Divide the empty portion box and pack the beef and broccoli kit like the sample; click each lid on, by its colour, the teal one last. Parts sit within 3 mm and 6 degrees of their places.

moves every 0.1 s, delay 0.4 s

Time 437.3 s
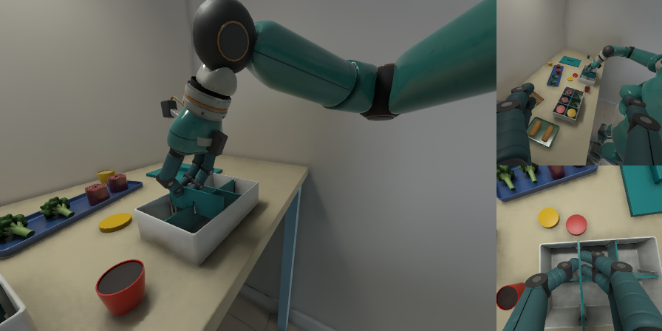C517 R472535322463590523550499587000t500493645i512507646m488507646e563494334 L423453207522544587597490480126t500575645i512426647m488426647e421482107 E454517

hold
hold
hold
hold
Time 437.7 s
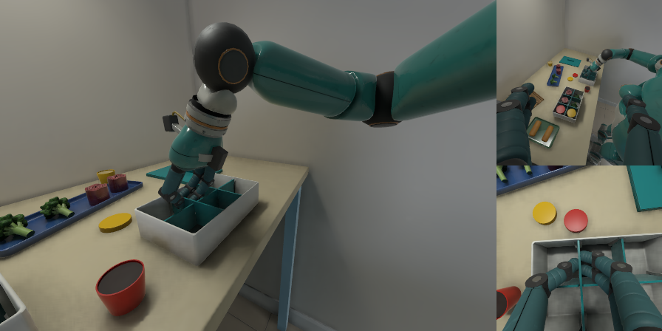C517 R472540322463590523550499587000t500493645i512507646m488507646e563496334 L423453207522544587597490480126t500575645i512426647m488426647e421482107 E454517

Rt500510495i500491496m500491496
Rt500500499i500499500m500499500
Rt500499500i500502500m500501500
Rt500498500i500503500m500503500
Rt500497500i500504500m500504500
hold
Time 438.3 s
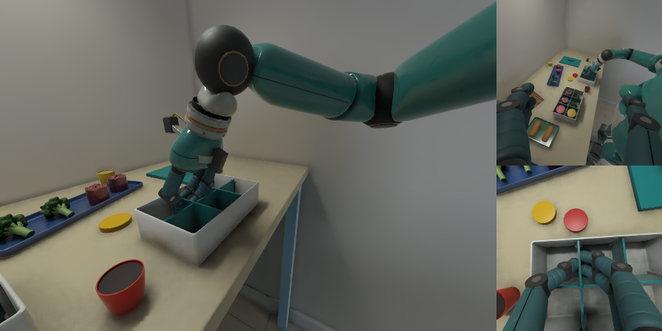C517 R472540322463590523550499587000t500492645i512508646m488508646e563496334 L423453207522544587597490480126t500575645i512426647m488426647e421482107 E454517

Rt500497500
hold
R500497500t500498500i500501500m500501500
R500490500m500501500
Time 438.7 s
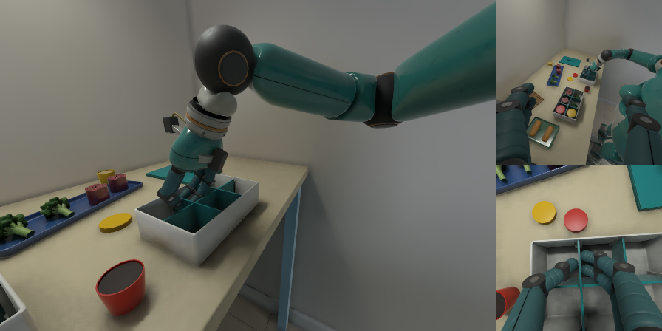C517 R472540322463590523550499587006t500489645i512512646m488511646e563496334 L423453207522544587597490480126t500575645i512426647m488426647e421482107 E454517

R497480500i500501500
R492471502501499500500t500499500m500501500
R480472505502497500500t500491500i500509500m500509500
R465481508503496500500t500483500i500517500m500517500
R455489510503495500500t500484500i500517500m500517500e459495500
